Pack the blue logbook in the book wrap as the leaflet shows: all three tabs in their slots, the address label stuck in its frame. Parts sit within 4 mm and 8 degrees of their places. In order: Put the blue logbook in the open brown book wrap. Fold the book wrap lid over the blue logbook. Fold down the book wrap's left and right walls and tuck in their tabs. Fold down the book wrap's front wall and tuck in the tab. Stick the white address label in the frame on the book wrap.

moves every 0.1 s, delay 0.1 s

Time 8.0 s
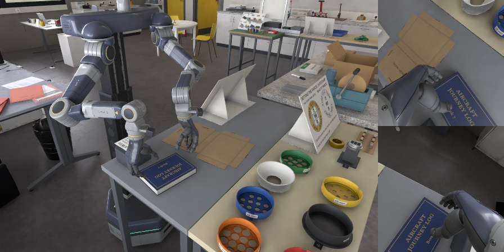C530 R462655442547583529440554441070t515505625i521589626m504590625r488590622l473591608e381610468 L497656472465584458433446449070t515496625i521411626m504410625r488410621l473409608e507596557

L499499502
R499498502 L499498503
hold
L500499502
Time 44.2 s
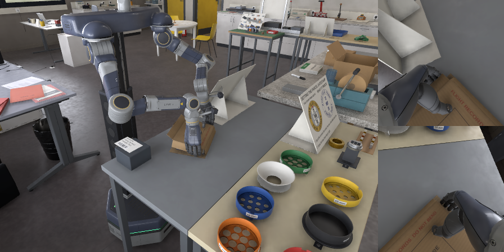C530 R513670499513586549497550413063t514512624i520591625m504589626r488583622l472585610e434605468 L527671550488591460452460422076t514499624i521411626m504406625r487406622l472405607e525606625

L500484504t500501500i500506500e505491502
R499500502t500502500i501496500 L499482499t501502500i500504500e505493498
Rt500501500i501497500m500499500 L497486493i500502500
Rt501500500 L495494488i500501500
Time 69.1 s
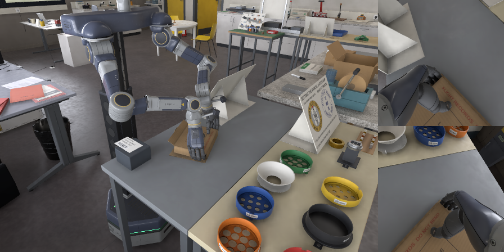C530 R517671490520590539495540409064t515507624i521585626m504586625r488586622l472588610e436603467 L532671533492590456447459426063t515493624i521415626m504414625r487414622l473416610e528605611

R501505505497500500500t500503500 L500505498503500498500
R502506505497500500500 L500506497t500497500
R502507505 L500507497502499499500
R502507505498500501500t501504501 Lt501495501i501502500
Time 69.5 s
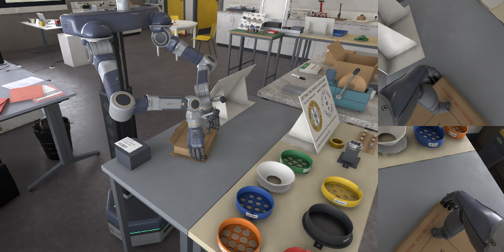C530 R518671490521591537496539408064t514506624i520585626m504586625r488586622l472588610e437603468 L533671533493590458447461425064t514494624i521416626m504414625r487414622l473416610e528604610

Ri501495499 L499507497502500499500t502495501
Rt502505501 Lt503494501
hold
R501508505 L499507498t504494501
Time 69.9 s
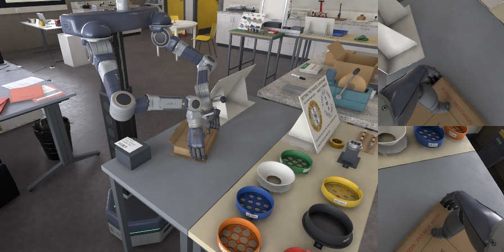C530 R518671490520591537495539408064t513507624i521585625m504586625r488586622l472588610e437603468 L533671533493590458447461425064t513494624i521415626m504414625r487414622l473416610e528604610

Rt503506500i501495500 Lt504493501i500502500
R501507504499499500500t504506500 L500506499500500501500
R501505503502499500500t504507500 L500504501496501504500t505493500
R501503503504499499500 L502502503493502507500t505492500i500502500
R500501502505499499500t504508500i501496501 L504500506491502510500i500502500e497502524
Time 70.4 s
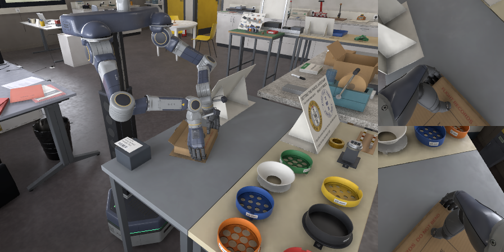C530 R518671490520590540496541409064t514506624i521585625m504586625r488586622l472588610e436604467 L533671533489588455448456427063t515493625i521415625m504414625r487414622l473416610e527605613

R500500502504499499500 L503499507492501508500t501496500
Ri500496501 L501498505495501504500t499501500
R499500503498500500500t500503500 L499498503t497505500
R499501503496500500500t500501500 Li499500500
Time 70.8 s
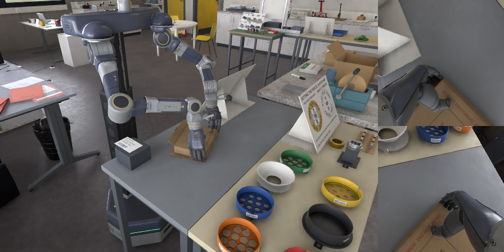C530 R518671490521587544497546411059t518512624i522585626m504586625r488586622l472588610e434604467 L534671535478581445452443434057t518487625i521416625m504414625r487414622l473415610e525606622

R499502503496500500500t499500501 Li500499500
R499502503496501501500 Lt499502500i500499500
R500503503497501501500t499500500i499496499
hold
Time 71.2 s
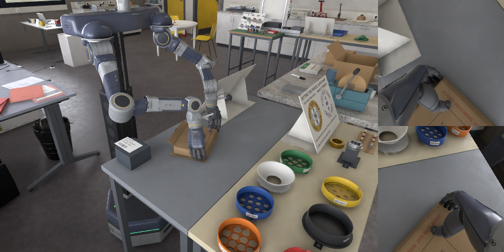C530 R518671490521590540496541409060t516510625i522585626m504586625r488586622l472588610e436604467 L534671535479581446452443434062t515491625i521415625m504414625r487414622l473415610e525606622

R499503504t499500500
hold
hold
Ri500498500
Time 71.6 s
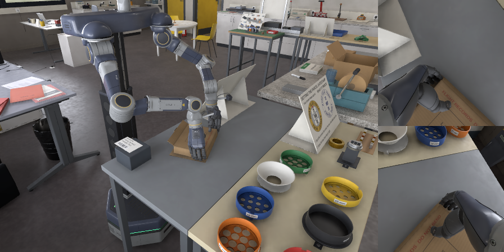C530 R518671490521590539496541409062t516508625i521584625m504586625r488586622l472588610e436604468 L534671535479581446452443434062t515492625i521415625m504414625r487414622l473415610e525606622

Rt499502500
hold
Ri499499501
L496500502
L488499506501499499500
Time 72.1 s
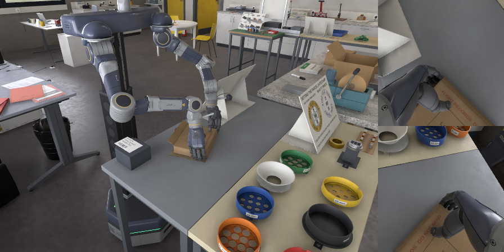C530 R518671491521590539496541409062t516508625i521584626m504586625r488586622l472588610e436604468 L534671535479581446452443434062t515492625i521415625m504414625r487414622l473415610e525606622

Rt498502500i500499500 L483498507503498498500
L484499504505498497500
L489501500508499496500
Rt498502499i500499499 L494503497509499494500e507495475
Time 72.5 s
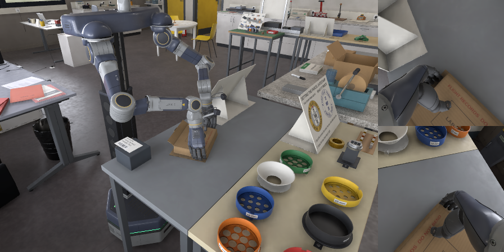C530 R518671491521590539496541409062t515508625i521585626m504586625r488586622l472588610e436604468 L528671538483585450452449429062t515492625i521415625m504414625r487414622l473415610e525607621

R499503501499499500500e503497500 L498502497508499495500
R500502500 L500501498
R501502500499499500500t498503500i501500500 L501502499502500499500
R501502499 L502502499
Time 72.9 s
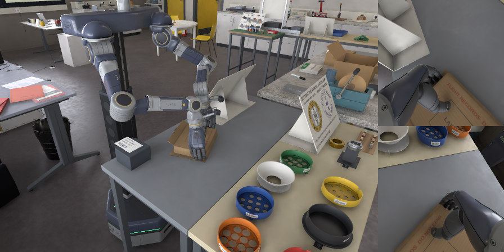C530 R519671491520590539497541409063t515507624i521584625m504586625r488586622l472588610e437603467 L527671537488590458450458425064t514493624i521415625m504414625r487414622l473415610e527605614

R502502498t499504501i500501501 L503502498t502498500
R502503498498500501500 L503503497501499499500t503497500
R501503499496501501500t501505501 L502503498503499498500
R501503501495501501500 L501503498504499498500t504495500
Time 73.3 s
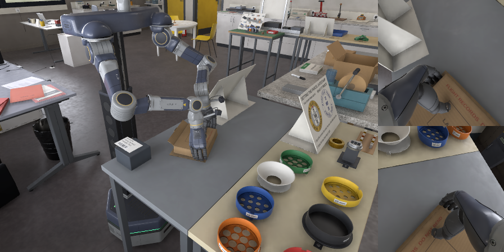C530 R520671490520590538497540408065t512506624i521585626m504586625r488586622l472588610e438603468 L528672536489591459449459424066t512495624i521415625m504414625r487414622l473415610e527605612

R501504501t503507501 L500504498504499498500t505494501
R501505501497500500500t504507500 Lt506493501
Rt505508500 Lt507493501
R500506501t506509500 Lt507492501
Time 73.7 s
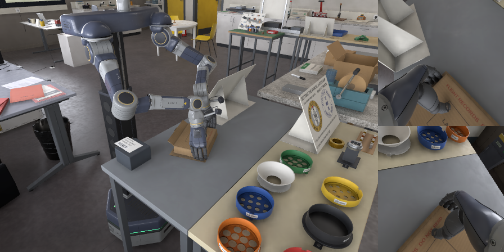C530 R520671490520591535497536407065t511506624i521585626m504586625r488586622l472588610e439602468 L528671536490592462449462423065t512495624i521415625m504414625r487414622l473415610e527605610

hold
Rt507509501 Lt508491501
Rt507510501 L501506498
L501504500499500501500t509491500l499497499
Rt507511500 L502501503493501504500t509490500
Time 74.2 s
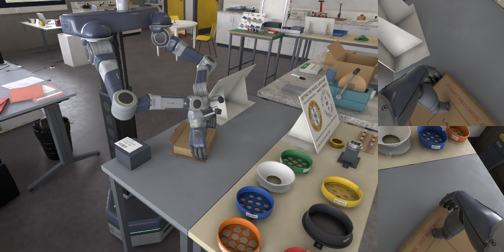C530 R520671490520591536498537407065t513506624i521585626m504586625r488586622l472588610e439602468 L528671536489591460449460424064t515493624i521414625m504414625r487414622l473415610e527605611

Rt508511500 L511498502492501505500
Rt508512500 L524497496495500503500e503495505
R500505501498502500500t509513500 L525500492502499499500t496504500e507491487
R500505499499502500500t509513500 L513504492508499495500t494507500
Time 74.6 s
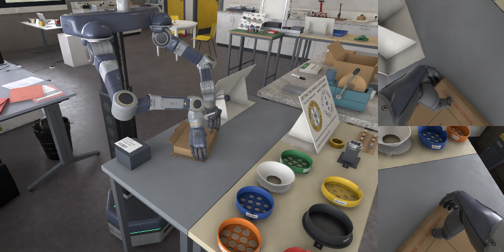C530 R520671490520591536498537407065t513506624i521585626m504586625r488586622l472588610e439603468 L535671535485587453451452427055t521485624i521415625m504414625r487414622l473415610e527605616

R500504498500501500500 L503504494509499494500
R501504498t507513500 L502503496506499496500t497503500
R502504498t504513500 L503504497t498501500
R503503498 L503504497
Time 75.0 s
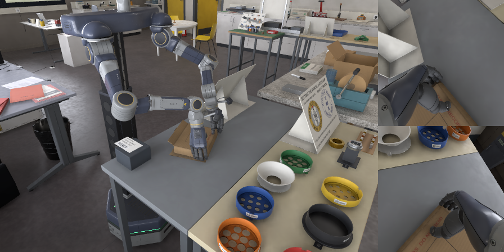C530 R520671490520591537497539408063t518508624i521585626m504586625r488586622l472588610e438603468 L538671533491592462449463422063t514493624i521415625m504414625r487414622l473415610e529603608

R504504497t503512500 L504504497501500499500t502499501
R504504497t502511500 L504504497
R504504497t502511500 L504503498t505496501
R503504497 L503503498
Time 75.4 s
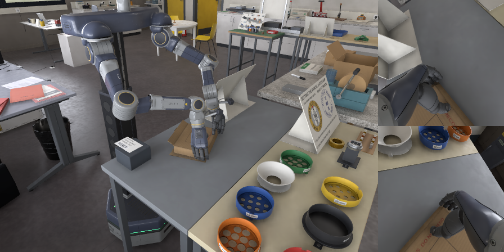C530 R522671490520591537497539408062t517509625i521585626m504586625r488586622l472588610e439603468 L540672533491592462449463423067t511496624i521415625m504414625r487414622l473415610e529602606

Rt502511499 L502503499t506494501
R501504498 L501503499t507493501
Lt507492501
R500504498t502512500 Lt508491500
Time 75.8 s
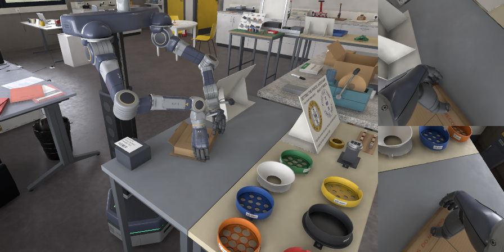C530 R522671490520591537497539408063t516508624i521585626m504586625r488586622l472588610e440603469 L541671532491592462448463423066t512495624i521415625m504414625r487414622l473415610e529602606

L501503500t508491500
R499505498 Lt508491500
R499506499497501501500 Lt506491500
R499507499 L500502503498500502500t506490500
Rt502513499 L499499507491500506500t505490500
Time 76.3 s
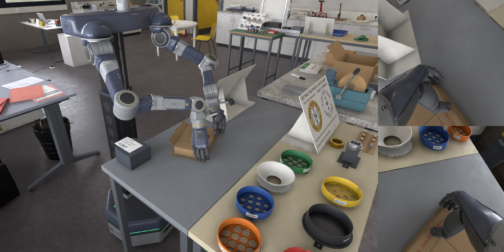C530 R522671489520591537497538408063t516507625i521585626m504586625r488586622l472588610e440603469 L540671532490592462448462423064t517493624i521415625m504414625r487414622l473415610e529603607

R499507500 L489496511489500506500t502492500e496506532
Rt502515499 L471496514493501503500t496503500e494507527
L465499512t495506500e493508514
Rt502515500 L473502507503499499500t495506500e496505500
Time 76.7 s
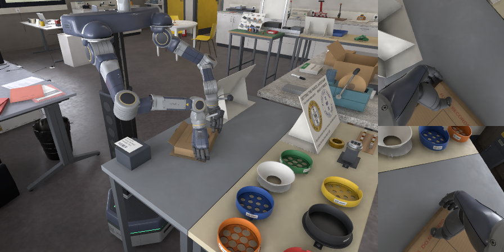C530 R522671489520591537497538408064t515507624i521585626m504586625r488586622l472588610e440603469 L534670536484586451451450429056t520485624i521415625m504414625r487414622l473415610e527605617

L485504502506499497500
L493504498506499497500
L499504497506499497500t500501500
L502503497505499497500
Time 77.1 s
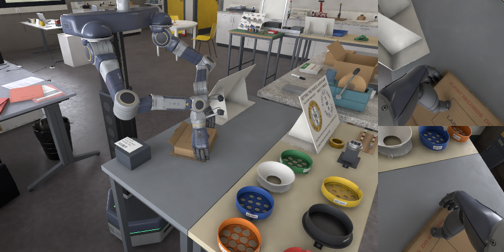C530 R522671489520591537497538408064t515507624i521585626m504586625r488586622l472588610e440602469 L527671537487589456450456425062t515491624i521415625m504414625r487414622l473415610e526606615

Rt502516500 L502502497504500498500
L502503497504500498500
Lt503498500
L501504498502499499500t505497501
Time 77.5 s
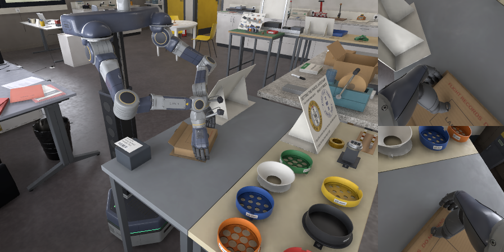C530 R522671490520591537497538408062t515508625i521585626m504586625r488586622l472588610e440602469 L528671537491592462449463422064t512494624i521415625m504414625r487414622l473415610e527605610

hold
Lt506496501
Rt502515499 Lt507495501
Lt508495501
L500505498t508494501
R498504497500500500500 L500503499499500500500t509494500l499497499
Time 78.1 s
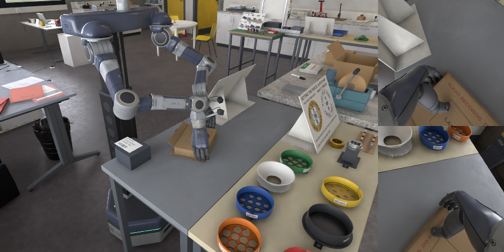C530 R522671490520591537497538408062t515508625i521585626m504586625r488586622l472588610e440602469 L528671537491592462449463422065t512494624i521415625m504414625r487414622l473414610e527606610

R497500495506499500500 L500501502494501503500
R497497494507499500500 L501499503493501504500t507494500
R497497496t500508499
Rt499502500 Lt498499500
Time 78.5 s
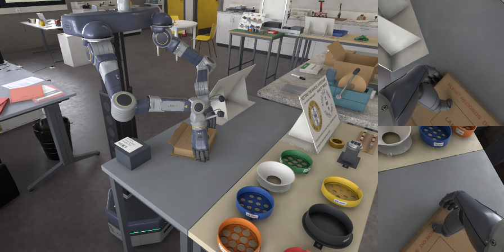C530 R522670488520587545498546411050t517521624i521585626m504586625r488586622l472588610e437603467 L528671537486588455450455426059t521488624i521415625m504414625r487414622l473415610e526607616

Rt498498500 Lt495503500l500497499
Rt498490501 Lt495504500
Rt499489501 L499500501
Rt499491500 Lt498501500
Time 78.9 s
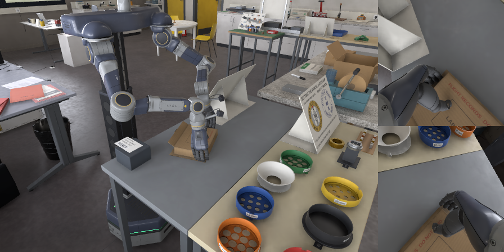C530 R521670488520588544498545411056t515515625i521585626m504586625r488586622l472588610e437603467 L528671537486589456450455426061t516491624i521415625m504414625r487414622l473415610e526607616

R500499500500501500500 L500499501500499501500
R501497498502506503500t500498500 L502496502500494503500e502498499
R502494497503511507500e517492504 L506493503500489505500
R499488500501510507500e516489503 L512489500500489506500
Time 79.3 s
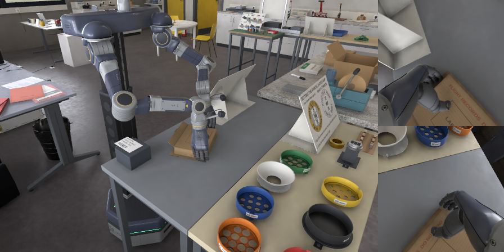C530 R522669487520587544491547412062t515509624i521585626m504586625r488586622l472588610e438603468 L528670538487588455456454423062t515491624i521415625m504414625r487414622l473415610e526606616

R493483504497505505500 L518485496500493505500
R483478511491495501500 L525480489499503503500
R475475516487486498500 L529478481498512502500
R474480518485483496500e491491489 L520482470498517501500
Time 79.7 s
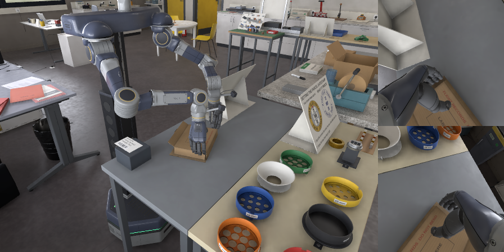C530 R517661490516592536489538408062t515508625i521585626m504586625r488586622l472588610e441599467 L538663535482587454462451422062t515491624i521415625m504414625r487414622l473415610e528603614

R478487518485482495500e495491492 L506489461499520501500
R482493518485482496500e499494496 L494495456499520501500
R484497517485482496500e502494498 L487499454498519501500
R486499517486482496500e504493499 L484501455499519501500
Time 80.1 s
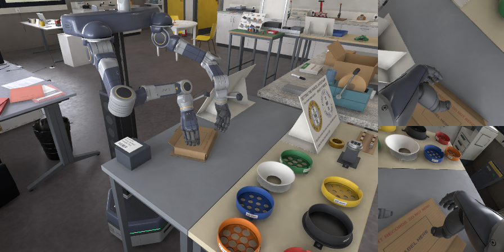C530 R508657497515597518517515403062t515508625i521585626m504586625r488586622l472588610e438595463 L539659517467585460442448437062t515491624i521415625m504414625r487414622l473415610e531597600

R486499517486482496500e506493500 L484501456499518501500
R485500517485482495500e509493502 L484502456498518501500
R485501517485482495500 L485505460499517501500
R486500517485482496500 L487513473499512501500
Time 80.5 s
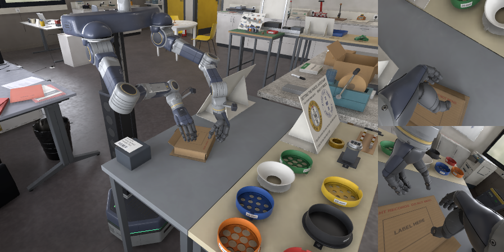C530 R502656504520598498547489412062t515508625i521585626m504586625r488586622l472588610e442592464 L531660495453584472427445459062t515491624i521415625m504414625r487414622l473415610e525593577

R486500517485483496500 L489521487499506500500
R486501518485483496500 L494516497
R486501518485482496500e518495511
R485501517485482495500e519495513
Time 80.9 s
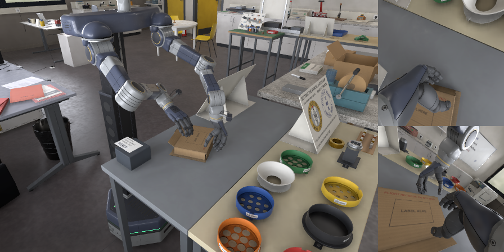C530 R496657510528595484564469430062t515508625i521585626m504586625r488586622l472588610e446591467 L529666491452584474425445464062t515491624i521415625m504414625r487414622l473415610e522595572

R486501515486484496500e517498513 L499500502
R491501510492490498500
hold
hold
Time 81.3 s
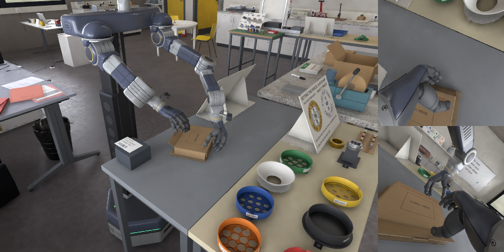C530 R492657515537590475574456450062t515508625i521585626m504586625r488586622l472588610e453590472 L529667492452584473425445464062t515491624i521415625m504414625r487414622l473415610e522595573

hold
hold
hold
L499498502
R499499501
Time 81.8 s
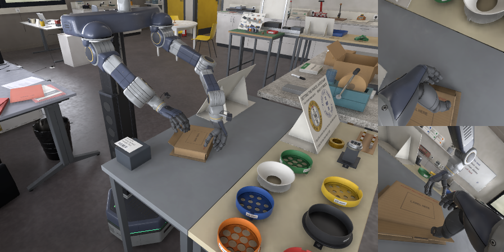C530 R492657515536590475574456449062t515508625i521585626m504586625r488586622l472588610e453590472 L529666492452584473425445463062t515491624i521415625m504414625r487414622l473415610e522595573

hold
hold
R497508502498500498500 L497500501
R494516503497500496500 L496501501
R492517504497500496500e496520507 L496501502
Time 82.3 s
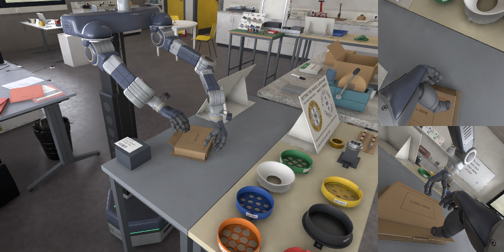C530 R492658515537589474574455450062t515508625i521585626m504586625r488586622l472588610e453591473 L528666492452584473425445463062t515491624i521415625m504414625r487414622l473415610e522595573

R493515503e489520502 Le501497499
R496515501499500499500t500497500e484519499 L498499501
R498516501t500495500e484518499 L498499501
R499515500500500499500t500493500
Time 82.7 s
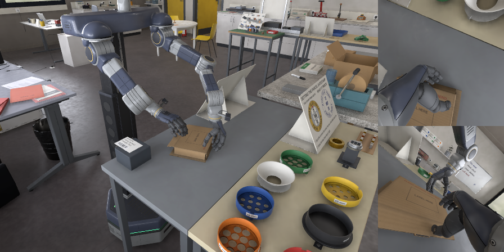C530 R490664516541587472572450451058t515513625i521585626m504586625r488586622l472588610e449600474 L527667492452584473425445464062t515491624i521415625m504414625r487414622l473415610e522594573

R501514500499500498500t500493500 L498500502
R504511499498500498500t500494500e497508503
R505507499498500497500e494509502 L498500502l498497499
R505504499e493507500 L497499501
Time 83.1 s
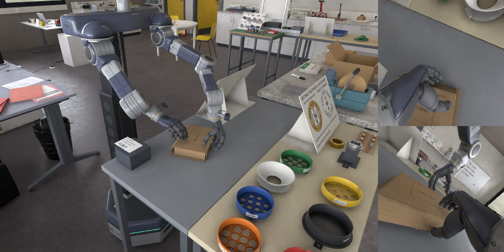C530 R491670516543586471571448452063t514507624i521585626m504586625r488586622l472588610e446606475 L527667493452584473425445463062t515491624i521415625m504414625r487414622l474414610e522595574

R505502498499500499500t502498500e494504499 L497500501l497496499
R507501498e496501498 L497500501l497496498
R508500497501500501500t503501500e499497497 L497500501l496497498
R508500497 L497500502l496497498
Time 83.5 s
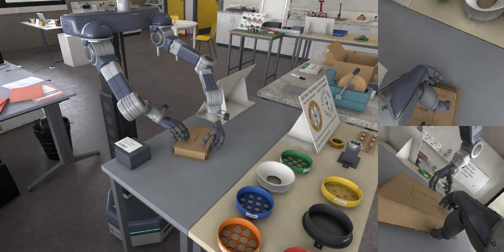C530 R493671515544585470570447453067t513504624i521585626m504586625r488586622l472588610e444607475 L526667492452584474425445464062t515491624i521415625m504414625r487414622l474412610e522595574

R508499497501500501500t504505500 Ll495497498
R508499497501501501500t504507501 Ll494496498
R508500497501501501500t505509501 Ll493495497
R507501497502500502500t506511501 Ll493495497
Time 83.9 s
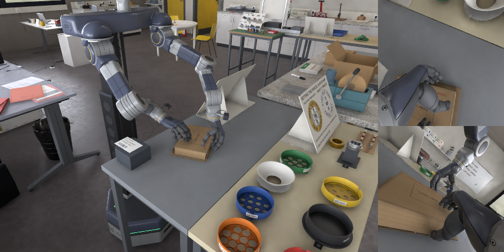C530 R495671514540588473573452451070t512500624i521585626m504586625r488586622l472588610e444604473 L526666493452584474424446464062t515491624i521415625m504414625r487413622l475410609e523595574

R506502497503500504500t506513500 Lr500502500l492495497
R505502497502501503500t507515500 Lr500503500l492494497
Rt507516500 Lr500504500l492495496
Rt507516500 Ll492494496
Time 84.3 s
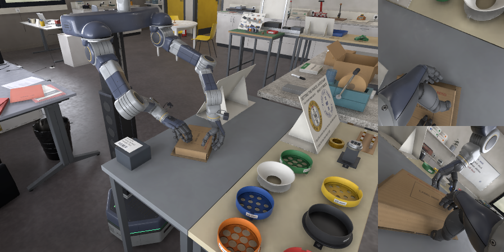C530 R495671514534591476576458450069t513502624i521585626m504586625r488586622l472588610e443603471 L526666493453584474424446464062t515491624i521415625m504414625r488411621l473406608e523595574

Rt508517500i500500499 Lr500505500l493494496
R504500498500501498500t508518500m500498500 Lr500506500l493495496
R504499498498501496500t508519499 Lr499506500l494497497
R505498498497501494500t508520499 Lr499506500l495498497
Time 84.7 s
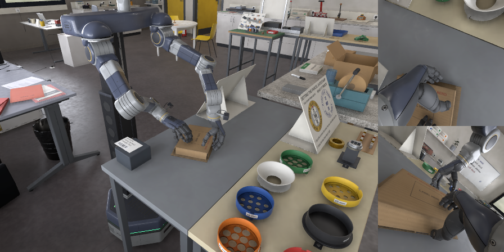C530 R496671514535590476575457450068t514503624i521585625m504587625r488586622l472588610e443603472 L526666493453584474424446464062t515491624i521415625m504414625r488412621l470402606e523595574

R506497499498501495500t508520499 Lr499507500l495499498
R505498499499501497500m499499501 L495501502l496499498
R505498499t505515500 Ll496499498
R505498499 Lr499507500l496499498
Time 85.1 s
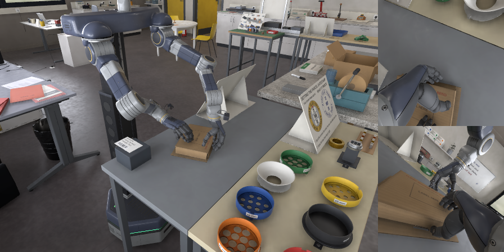C530 R497671514539588473573452451061t517510624i521585625m504585625r488586622l472588610e444604473 L527666493453584474424446464062t515491624i521415625m504414625r488413621l469402606e523595574

Rt504514500 Ll496499498
L495501501r498508500l496500498
Rt504514499
Rt503514499m501500500 Ll497499498
